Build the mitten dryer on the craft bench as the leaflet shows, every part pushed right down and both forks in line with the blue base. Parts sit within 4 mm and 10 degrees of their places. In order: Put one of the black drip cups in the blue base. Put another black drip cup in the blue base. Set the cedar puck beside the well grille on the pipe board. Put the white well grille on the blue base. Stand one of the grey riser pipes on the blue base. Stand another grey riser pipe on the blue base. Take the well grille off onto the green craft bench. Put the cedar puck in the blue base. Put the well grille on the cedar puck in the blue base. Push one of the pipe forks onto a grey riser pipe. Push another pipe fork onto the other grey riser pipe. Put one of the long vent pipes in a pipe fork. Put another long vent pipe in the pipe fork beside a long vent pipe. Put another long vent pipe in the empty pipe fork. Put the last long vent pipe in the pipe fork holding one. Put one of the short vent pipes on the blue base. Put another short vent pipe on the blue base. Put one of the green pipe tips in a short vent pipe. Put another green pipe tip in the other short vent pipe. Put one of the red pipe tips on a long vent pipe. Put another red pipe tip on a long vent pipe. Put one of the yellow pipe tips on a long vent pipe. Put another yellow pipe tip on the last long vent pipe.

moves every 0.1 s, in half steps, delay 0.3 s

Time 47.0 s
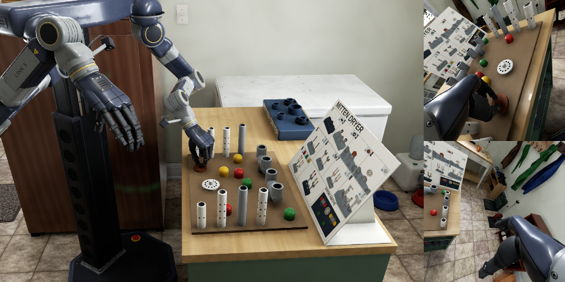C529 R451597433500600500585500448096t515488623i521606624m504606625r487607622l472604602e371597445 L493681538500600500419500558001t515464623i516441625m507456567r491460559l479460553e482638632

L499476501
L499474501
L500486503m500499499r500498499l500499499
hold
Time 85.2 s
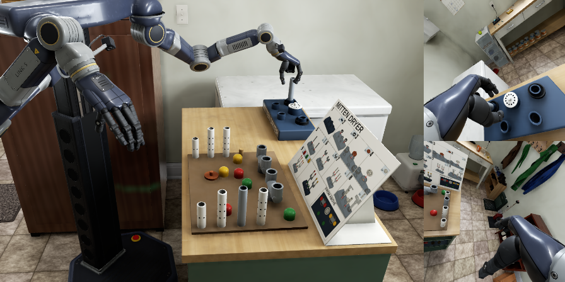C529 R451597433500600500585500448096t515488623i521606624m504606625r487607622l472604602e371597445 L585639633503600500402503480040t515480624i524426625m507425626r490460566l479461559e489619650

L461504396499520501500e507514479
L462504398500520500500e509512476
L462502398500520500500e514510474
L462502398499522501500e516506471
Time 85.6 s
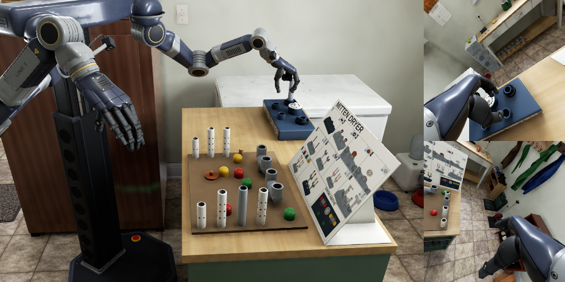C529 R451597433500600500585500448096t515488623i521606624m504606625r487607622l472604602e371597445 L577640610502600499400502494040t515480624i524426625m507425626r490460566l479461559e489623646

L462504398499522501500e518504470
L462504398500522500500e521502467
L462502400500522500500e523502467
L462502400499522501500e525498463
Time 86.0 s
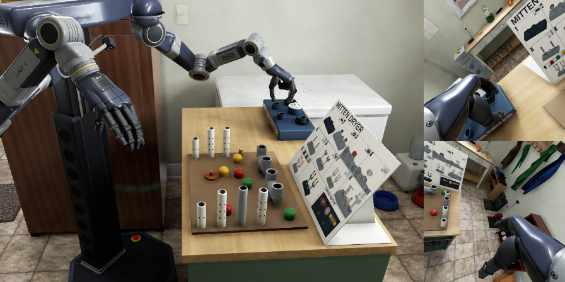C529 R451597433500600500585500448096t515488623i521606624m504606625r487607622l472604602e371597445 L570640590502600499400502508040t515480624i524426625m507425626r490460566l479461559e491625642

L462502398499522501500e527496460
L462504398500524500500e527494457
L462504400500524500500e527492454
L462502400500522500500e527490448
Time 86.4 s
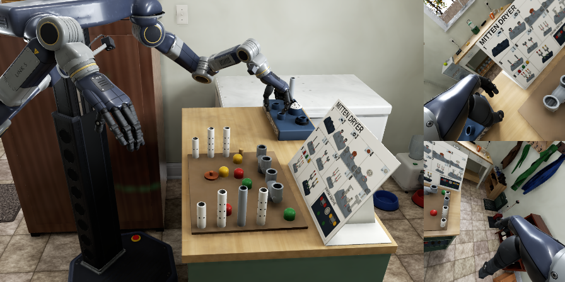C529 R451597433500600500585500448096t515488623i521606624m504606625r487607622l472604602e371597445 L561641565501600499403501526040t515480624i524426625m507425626r490460566l479461559e497625632

L461502399500522500500e526490444
L462502398500522500500e526488441
L464504399500520500500e523486439
L462504400499520501500e520484436
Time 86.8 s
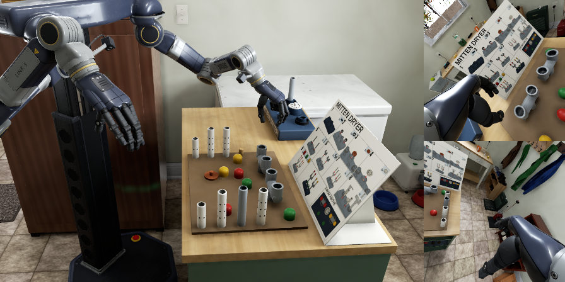C529 R451597433500600500585500448096t515488623i521606624m504606625r487607622l472604602e371597445 L552642542501600499410501543040t515480624i524426625m507425626r490460566l479461559e503623621

L462502400499520501500e517482433
L461502399499520499500e514482428
L462502400499520499500e510480426
L462502400500518500500e505478425
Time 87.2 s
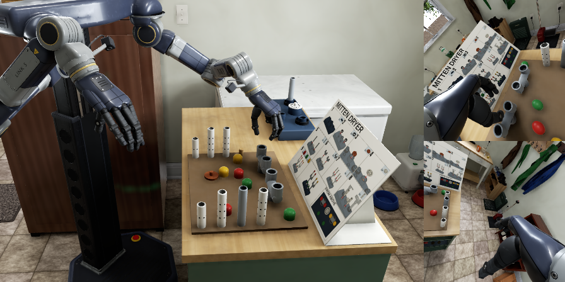C529 R451597433500600500585500448096t515488623i521606624m504606625r487607622l472604602e370597445 L544644519500600500417500556040t515480624i524426625m507425626r490460566l479461559e507620607

L464502399500516500500e501476421
L462502400499516499500e494476420
L464502402497516500500e488474420
L464502402497514500500
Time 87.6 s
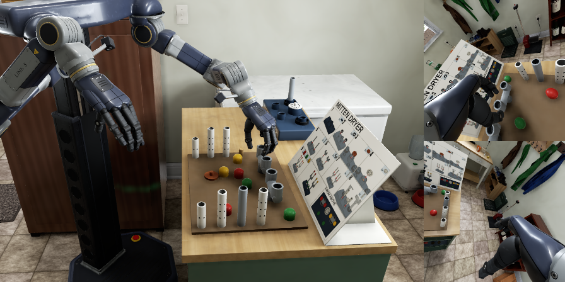C529 R451597433500600500585500448096t515488623i521606624m504606625r487607622l472604602e370597445 L536644496500600500426499567040t515480624i524426625m507425626r490460566l479461559e509615590

L467502410499512499500
L472500428499508499500
L480500448499506499500
L487500468
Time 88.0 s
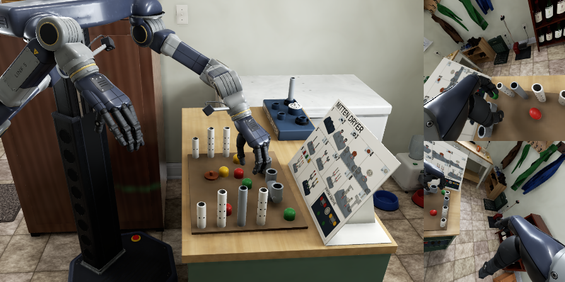C529 R451597433500600500585500448096t515488623i521606624m504606625r487607622l472604602e370597445 L529645477500600500433500574040t515480624i524426625m507425626r490460566l479461559e506610576

L493498482
L496498490
L498498496500502500500
hold
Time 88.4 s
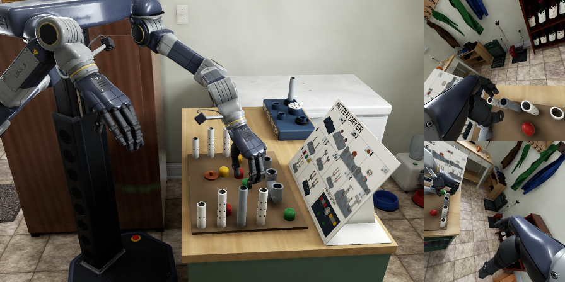C529 R451597433500600500585500448096t515488623i521606624m504606625r487607622l472604602e371597445 L525646465500600500436500577040t515480624i524426625m507425626r490460566l479461559e501606564

L499498501
hold
hold
hold
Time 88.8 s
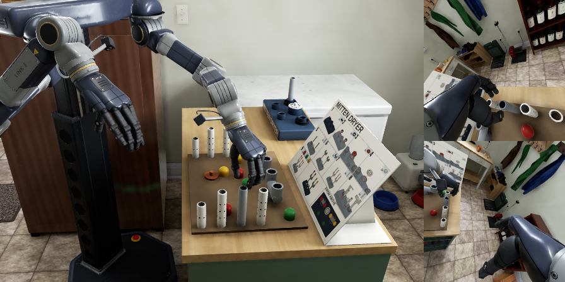C529 R451597433500600500585500448096t515488623i521606624m504606625r487607622l472604602e371597445 L525646464500600500437500577040t515480624i524426625m507425626r490460566l479461559e500605563

hold
L500500506
L502500507
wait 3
L497516503t500497500i499501500m500502500
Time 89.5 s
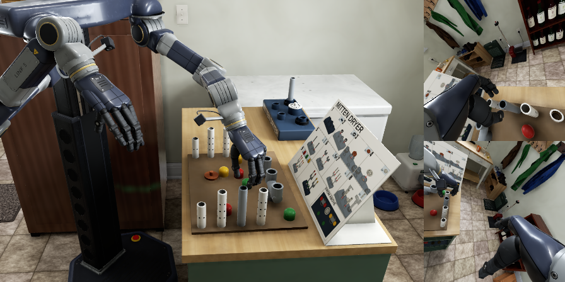C529 R451597433500600500585500448096t515488623i521606624m504606625r487607622l472604602e370597445 L525646464500600500437500577040t515480624i524426625m507425626r490460566l479461559e500606563

L497534503t501492499i499503500m500504499r500500499l500500499
L497540503t500497500i500501500m500502500r499500500l501500500
L497538503t500501500i500501500r500500501e494510500
L497530503r500500501l500500501e496506499
L499522504e496506499
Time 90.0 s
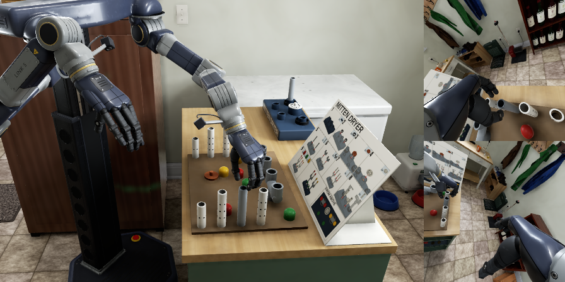C529 R451597433500600500585500448096t515488623i521606624m504606625r487607622l472604602e370597445 L525651464500600500437500577033t515476624i523428625m507428625r490460565l479461559e499608563

L499510504
hold
hold
hold
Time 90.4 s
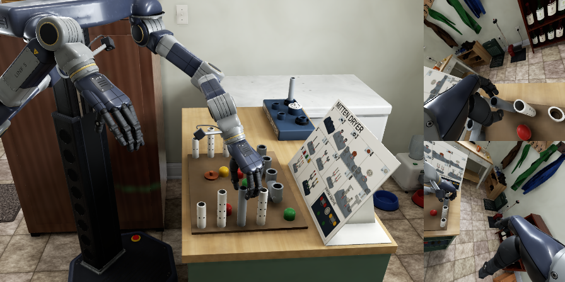C529 R451597433500600500585500448096t515488623i521606624m504606625r487607622l472604602e370597445 L525657464500600500437500577036t515478624i523428625m507428626r490460566l479461560e499610564

hold
L499496501
hold
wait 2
L499500504t500495500i500504500m500506500
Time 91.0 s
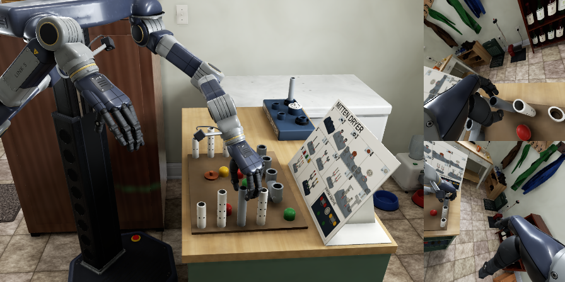C529 R451597433500600500585500448096t515488623i521606624m504606625r487607622l472604602e371597445 L525657464500600500437500577036t515478624i523428625m507428626r490460566l478461560e499609563

hold
L500500503t500495500i500504500m500506500
Lt500496500i500504500m500506500
Lt500496500i500504500m500506500
Lt500496500i500505500m500506500
Lt500501500i500505500m500501499
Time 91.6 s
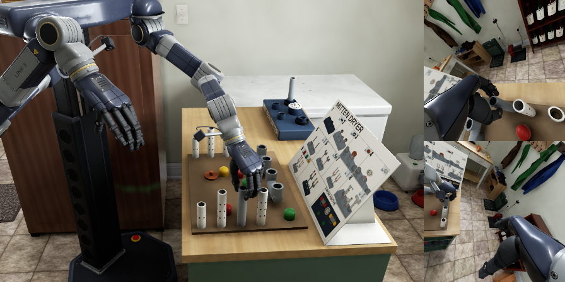C529 R451597433500600500585500448096t515488623i521606624m504606625r487607622l472604602e371597445 L525657464500600500437500577025t515473624i523432625m507434626r490460566l478461560e499609563

Li500505500
Lt500497499i500500499m500503499
Lt501490498i500501499m499505499r500500499l500500499
L499500504t501486497i499502499m499507498r500500497l501500497
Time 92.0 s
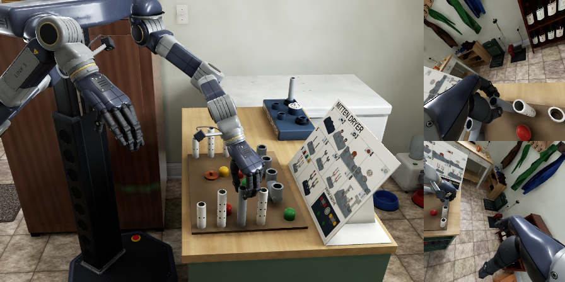C529 R451597433500600500585500448096t515488623i521606624m504606625r487607622l472604602e371597445 L525657464500600500437500577021t515473625i524438625m507438626r490460566l478461560e499609563

Li499504499
L499500504t500489497i499505499r500500497l501499497
Lm500507497r500500497l501499497
Lr500500497
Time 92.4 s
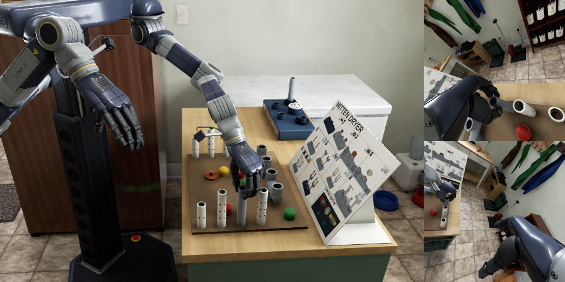C529 R451597433500600500585500448096t515488623i521606624m504606625r487607622l472604602e371597445 L525657464500600500437500577018t515471624i524437625m506439626r490460564l479461558e499610563

hold
L499492504t501488497r500500497l500500498
L499476504l500500498
L500472503m500507497r500499497l500500498
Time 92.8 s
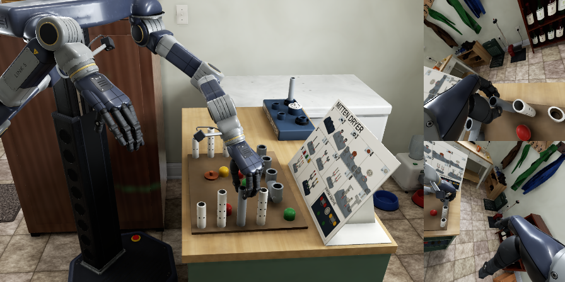C529 R451597433500600500585500448096t515488623i521606624m504606625r487607622l472604602e371597445 L525657464500600500437500577018t515471624i523438625m506439625r490460561l479460555e499610563

L499484504i499505498l500499498
Lm500508497
Lt500487496r499499499
L499498501l500499499
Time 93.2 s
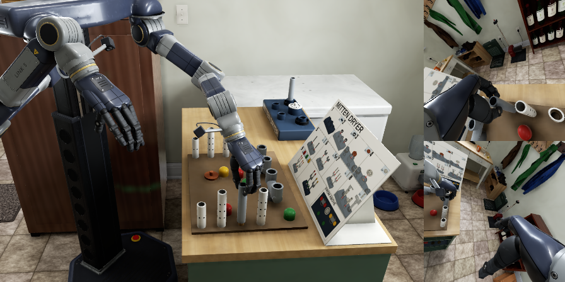C529 R451597433500600500585500448096t515488623i521606624m504606625r487607622l472604602e371597445 L525654464500600500437500577018t515471624i523438625m506439625r490460558l479460552e499608564

hold
Lt501486497i499505499r500499499
hold
L499494504r500498499
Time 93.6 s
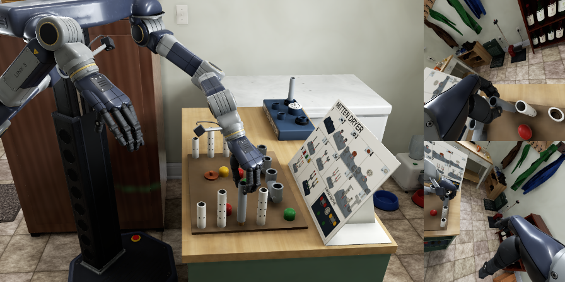C529 R451597433500600500585500448096t515488623i521606624m504606625r487607622l472604602e370597445 L525653464500600500437500577018t515471624i523438625m507439625r490459557l478458551e499608563

L499476504t501486496m499509496
L500452506
L506430514
L512420528500498500500
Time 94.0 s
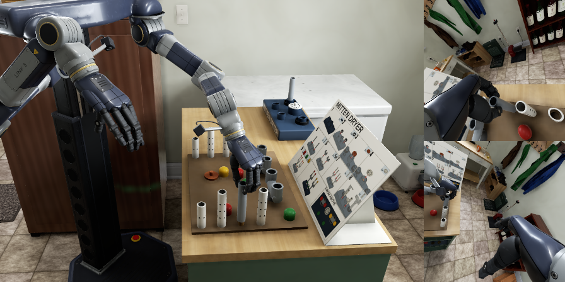C529 R451597433500600500585500448096t515488623i521606624m504606625r487607622l472604602e370597445 L525651464500600500437500577018t515471625i523438625m507439626r490457556l478458550e500608563

L524428553500496500500e532478536
L534446577500496500500
L543468591499496501500
L546486597500494503500
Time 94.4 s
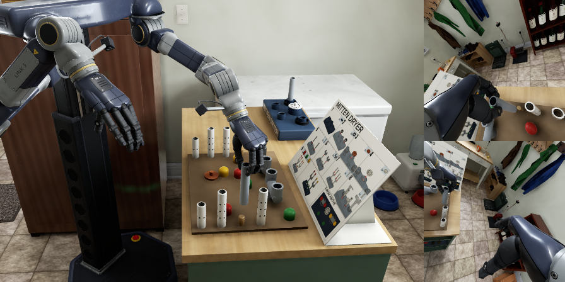C529 R451597433500600500585500448096t515488623i521606624m504606625r487607622l472604602e370597445 L528636470500600500435500576017t515471625i523438625m506439625r490457556l478458550e505603568

L546496597501492501500
L546498597501494501500e516516573
L545500598500492500500e513514576
L545500598500492500500
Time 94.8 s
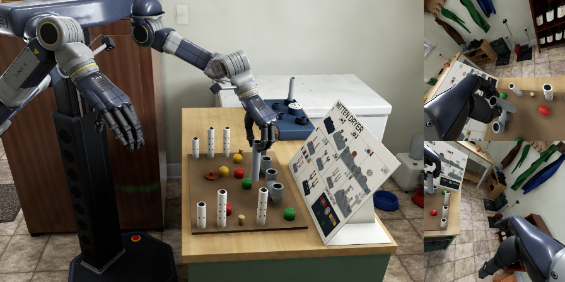C529 R451597433500600500585500448096t515488623i521606624m504606625r487607622l472604602e371597445 L538632490500600499432500573017t515471625i523438625m506439625r490457556l478458550e510607584

L546502597501492501500
L546500597501492501500
L546500597500490500500e496512565
L546500597500490500500e494508564
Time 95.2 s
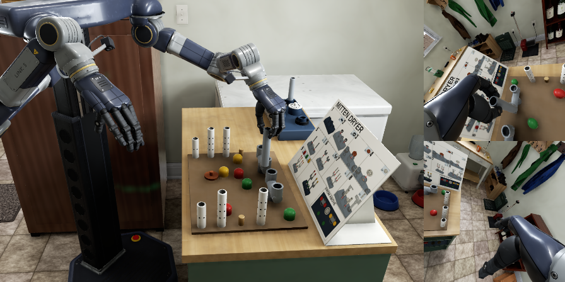C529 R451597433500600500585500448096t515488623i521606624m504606625r487607622l472604602e370597445 L547632508500600499428500570017t515471625i523438625m506439625r490457556l478458550e512610597

L546500597501490499500e490508557
L544500595501490499500e487508554
L544500595500490500500e487506551
L544500595501490501500e485504547
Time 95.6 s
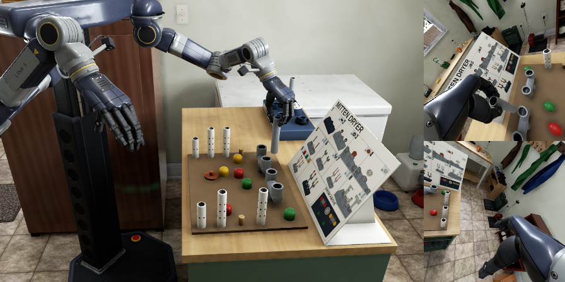C529 R451597433500600500585500448096t515488623i521606624m504606625r487607622l472604602e370597445 L559632532500600500423500564017t515471625i523438625m506439625r490457556l478458550e510614614

L546500597501490501500e487502543
L544500595500492500500e485500541
L544498595500492500500e488496538
L544500595500490500500
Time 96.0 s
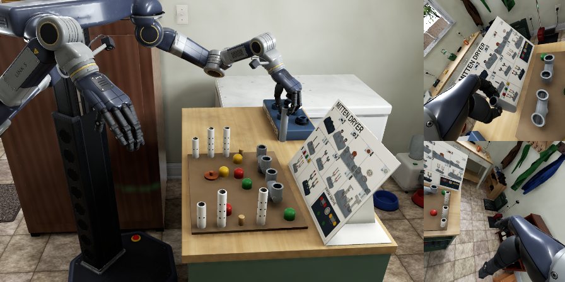C529 R451597433500600500585500448096t515488623i521606624m504606625r487607622l472604602e370597445 L569633552500600500418500558017t515471625i523438625m506439625r490457556l478458550e507615625

L546500597500490500500
L546498597501492499500
L544500595501492499500
L544500595500492500500e496482524
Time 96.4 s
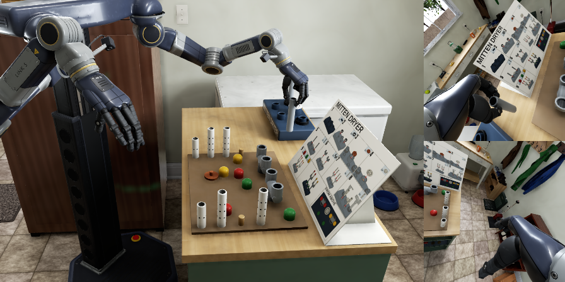C529 R451597433500600500585500448096t515488623i521606624m504606625r487607622l472604602e370597445 L579633573499600500415500552017t515471625i523438625m506439625r490457556l478458550e504615633

L544500595500492500500e500478523
L544498595501492499500e503478517
L542500592501494499500e506478511
L539504584499496499500e507476507
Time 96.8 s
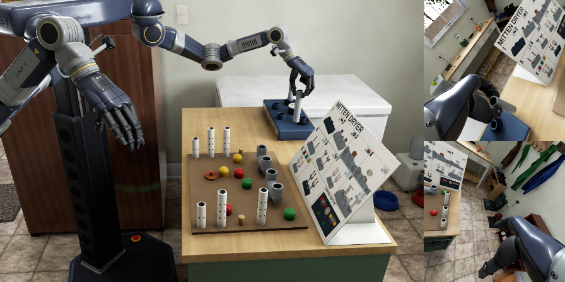C529 R451597433500600500585500448096t515488623i521606624m504606625r487607622l472604602e370597445 L589633591499600500412499548017t515471625i523438625m506439625r490457556l478458550e503613637

L530514567500496500500
L519520546
L509520522501498499500
L503516508
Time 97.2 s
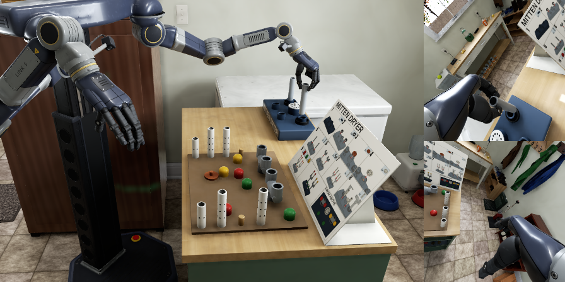C529 R451597433500600500585500448096t515488623i521606624m504606625r487607622l472604602e371597445 L599635612499600500410499544017t515471625i523438625m506439625r490457556l478458550e504607640

L500512503
L499508501
hold
hold
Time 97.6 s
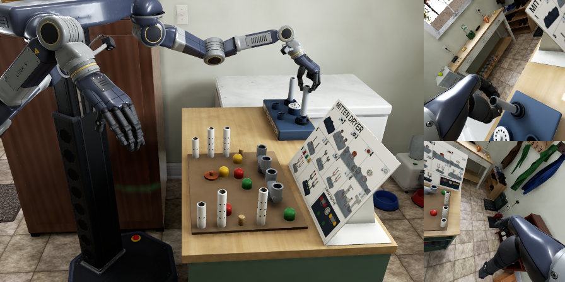C529 R451597433500600500585500448096t515488623i521606624m504606625r487607622l472604602e370597445 L601639615500600500410500543017t515471625i523438625m506439625r490457556l478458550e504607640

hold
Lt500486496i500506498m500510496
hold
L494498497
hold
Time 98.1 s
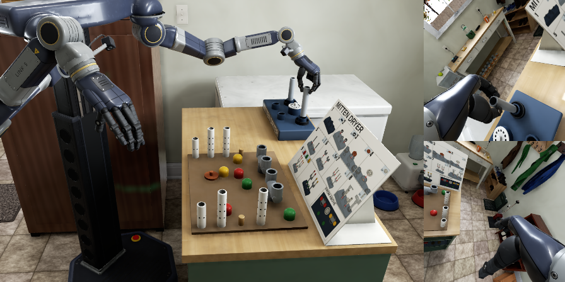C529 R451597433500600500585500448096t515488623i521606624m504606625r487607622l472604602e370597445 L601640615500600500410500543017t515471625i523438625m506439625r490457556l478458550e504608640

hold
hold
L497500500
L497504500
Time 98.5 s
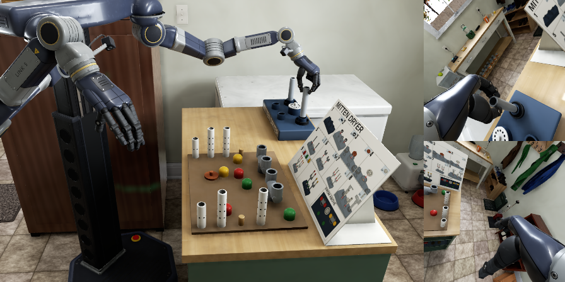C529 R451597433500600500585500448096t515488623i521606624m504606625r487607622l472604602e370597445 L600640615500600500410500543017t515471625i524438625m507439625r490457556l478458550e504608640

L497512500
L497518500
L497520500
L497520500
L497520500
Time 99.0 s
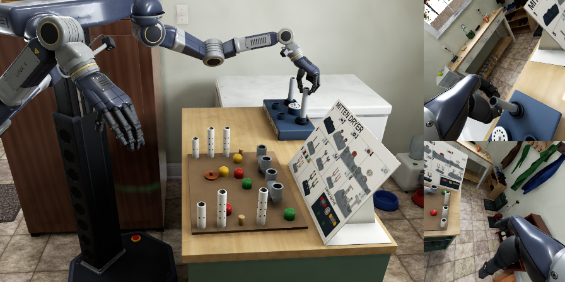C529 R451597433500600500585500448096t515488623i521606624m504606625r487607622l472604602e370597445 L600642615500600500410500543017t515471625i524438625m507439625r490457556l478458550e504609640

L497518500
L497510500
hold
hold
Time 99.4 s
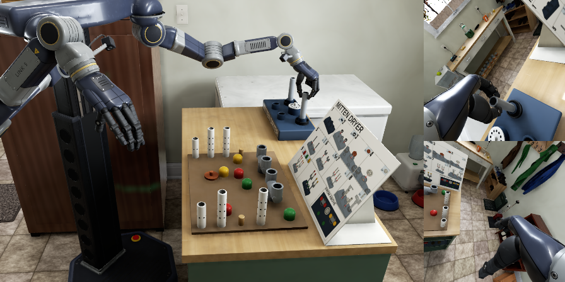C529 R451597433500600500585500448096t515488623i521606624m504606625r487607622l472604602e370597445 L600646615500600500410500543017t515471625i524438625m507439625r490457556l478458550e503611639

hold
Lt501489497i499504499m499508497
L497498500t500496499i500501500m500503499
Lt500501500i500499500m500499500
Lt500502500i500498500m500498500
Lt500503500i500497500m500497500
Lt500504500i500496500m500496500
Lt500507500i500491500m500489500r500502504l500502504
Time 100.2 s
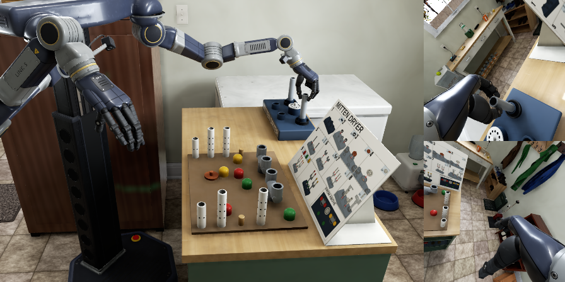C529 R451597433500600500585500448096t515488623i521606624m504606625r487607622l472604602e371597445 L600647615500600500410500543021t514473625i524437625m506437626r490457556l478458550e503612639

Lm500491500r500501503l500501503
Lt501503500r500502507l501502506
Lr500501504l501501503
L499488501r500500504l500500502
L499470501r500500502l500500502
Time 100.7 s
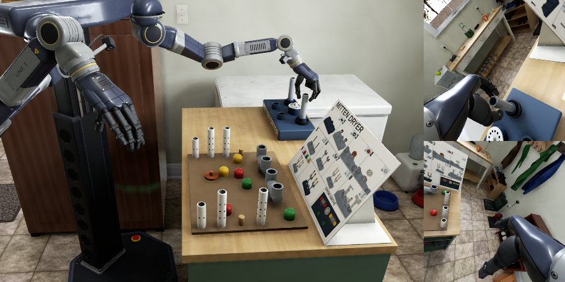C529 R451597433500600500585500448096t515488623i521606624m504606625r487607622l472604602e371597445 L600647615500600500410500543037t514480625i524428625m506427626r490458559l478460553e503612639

L497460500r500500502
L497460500r500500502
L497472500r500500502l500500502
Lr500501501
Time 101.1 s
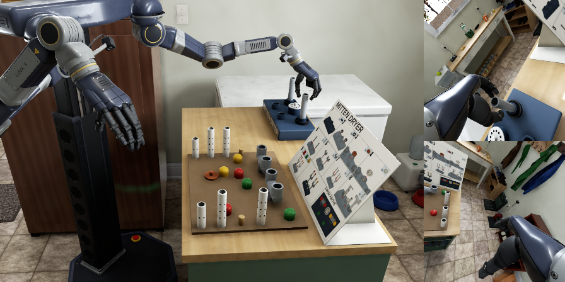C529 R451597433500600500585500448096t515488623i521606624m504606625r487607622l472604602e371597445 L600645615500600500410500543038t515480625i524427625m506427626r490459563l478460557e503610639

L497496500r500501501
hold
Ll501500500
Lt500501500i499498501m500501499
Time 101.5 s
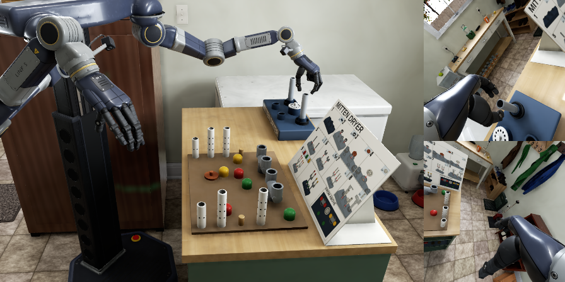C529 R451597433500600500585500448096t515488623i521606624m504606625r487607622l472604602e370597445 L600639615500600500410500543038t515480625i524427625m506427626r490459566l478461559e504608640

Lt500507501i498490502m499509495
Lt500519501i496479501m499525477
Lt500527499i494474498m499526462
Lt500525497i494479497m499518459
Li495487497m500506474
Li497495499m501502491
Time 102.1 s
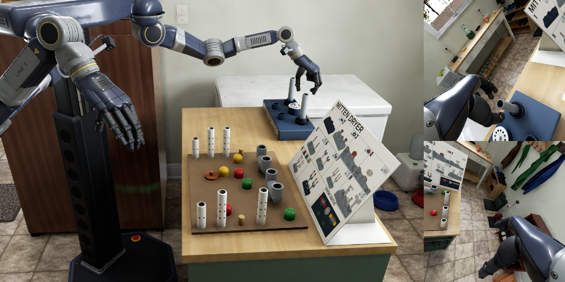C529 R451597433500600500585500448096t515488623i521606624m504606625r487607622l472604602e370597445 L600639615500600500410500543049t515492626i522412627m507445610r490460566l479461560e504608640

Lm501500495
hold
hold
L499500504t500498501i499501500
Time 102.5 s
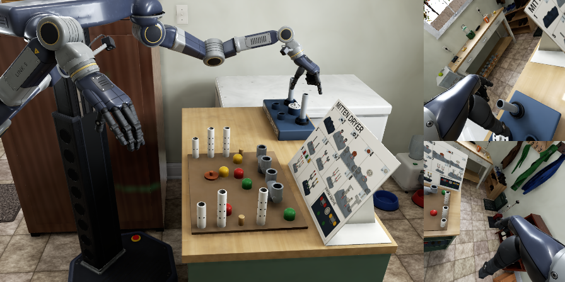C529 R451597433500600500585500448096t515488623i521606624m504606625r487607622l472604602e371597445 L600639615500600500410500543072t515512623i516394624m506457577r490460566l479461560e504608640

L496508518500496500500t500485502i499509501
L492518537499492499500t500483502i500512501
L490530557499484499500i500509499e479514522
L489536570500478500500t500491499i500504498
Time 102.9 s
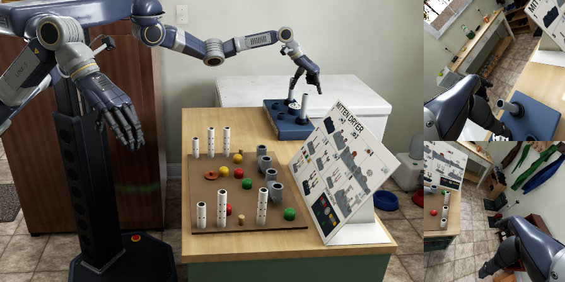C529 R451597433500600500585500448096t515488623i521606624m504606625r487607622l472604602e370597445 L600639615500600500409500543069t515511623i515398625m507456574r490460566l479461560e504609640

L487538571500476500500t500491499i500507499
L489534564500478500500t500489499i500513500
L490526548500484500500t500488500i500513500
L492518534500490500500t500489500i500512500
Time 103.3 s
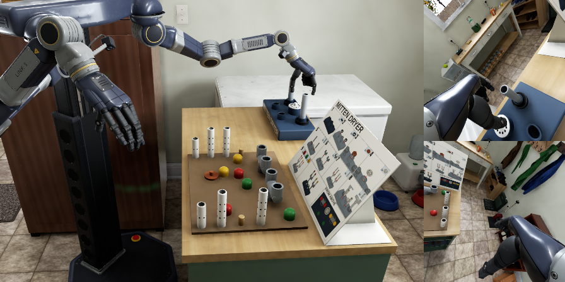C529 R451597433500600500585500448096t515488623i521606624m504606625r487607622l472604602e370597445 L599645626500600500405500532046t515494625i515410625m507456574r490460566l479461560e500611644

L495512523t500491500i500511500
L496506516500498500500t500493500i500505500
L496502510500498500500t500499500i500505500
L497500506t500498500
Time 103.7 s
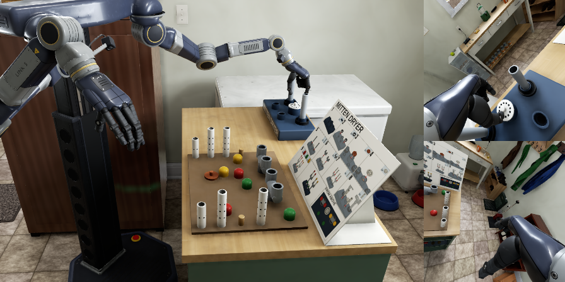C529 R451597433500600500585500448096t515488623i521606624m504606625r487607622l472604602e371597445 L597652638500600499402500520023t515479624i515426625m507456574r490460566l479461560e496615646

L497500503i500504499
Li500501500
Lt500497499i500504499r500500499
Lt500501500i500499500r500499500
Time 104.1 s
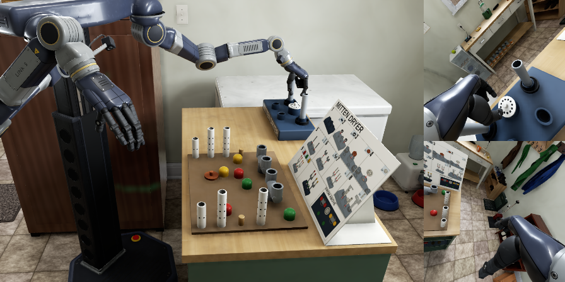C529 R451597433500600500585500448096t515488623i521606624m504606625r487607622l472604602e371597445 L597653640500600499402500519017t515476624i515432625m507456574r490460566l479461560e496615647

Lt500495499i500504499r500500499l500500499
Lt500500501i500498501r500500501l500501500
hold
Ll500500501
Lt500501500
hold
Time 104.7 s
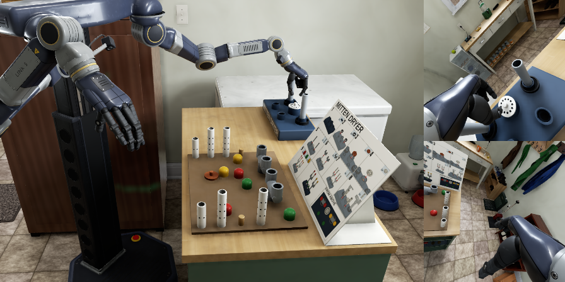C529 R451597433500600500585500448096t515488623i521606624m504606625r487607622l472604602e371597445 L597653640500600499402500519014t515473625i515433626m507456574r490460567l479461560e496615647

Lr500500499
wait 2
L497514500t500497499i500504499l500500499
L499532499t501492498i501508498m500500498r500500498l500500498
L499540499t500497499i500503499m499500500r499500500l501500500
L500536500t500494499i500505499m500500499r500500499l501500499
L499528501t501491498i501509498m500500497r500500497l501500497
